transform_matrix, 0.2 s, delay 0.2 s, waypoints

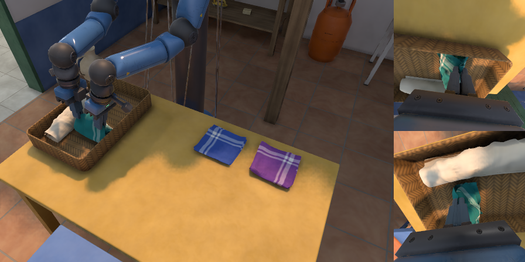R 558 -67 97, 9 0 -100, -100 -1 -9, 3. L 558 34 98, 8 -24 -97, 100 0 9, 8. Base. Camera 1028 649 810, -61 -32 -72, -48 88 2
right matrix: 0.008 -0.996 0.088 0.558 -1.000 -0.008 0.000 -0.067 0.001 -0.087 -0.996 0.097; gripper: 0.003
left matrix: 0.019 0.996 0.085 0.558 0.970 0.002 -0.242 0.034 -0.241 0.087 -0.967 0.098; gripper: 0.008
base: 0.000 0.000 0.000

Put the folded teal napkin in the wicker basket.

right matrix: 0.006 -0.997 0.079 0.580 -1.000 -0.006 0.001 -0.066 -0.001 -0.079 -0.997 0.081; gripper: 0.000
left matrix: 0.019 0.996 0.086 0.579 0.970 0.002 -0.241 0.033 -0.240 0.088 -0.967 0.081; gripper: 0.004
